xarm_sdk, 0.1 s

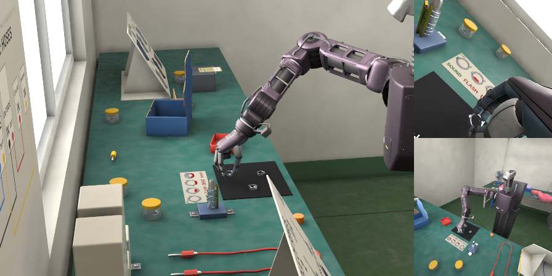R 528 -129 39, 0 0 -100, 95 32 0, 15, tips 13 24 105, 21 51 106, 6 51 106, -8 34 52, -18 33 47. Base. Camera 332 1583 819, 14 -92 -37, -99 -14 -2
arm.set_servo_cartesian([527.8, -128.7, 39.4, -179.9, -0.2, 108.4])
arm.set_gripper_position(154)
arm.move_thumb(12.5, 23.8, 105.4)
arm.move_index(20.5, 51.5, 106.0)
arm.move_middle(5.8, 50.5, 106.2)
arm.move_ring(-8.2, 33.7, 52.1)
arm.move_little(-17.5, 33.1, 47.0)
base.move(0.0, 0.0, 0.0)

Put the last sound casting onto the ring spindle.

arm.set_servo_cartesian([530.4, -112.6, 90.9, -179.7, 0.1, 125.1])
arm.set_gripper_position(3)
arm.move_thumb(12.6, 32.4, 103.3)
arm.move_index(19.3, 46.6, 104.7)
arm.move_middle(5.5, 45.8, 104.5)
arm.move_ring(-8.2, 33.8, 50.5)
arm.move_little(-17.1, 33.1, 46.7)
base.move(-0.1, 0.0, 0.0)
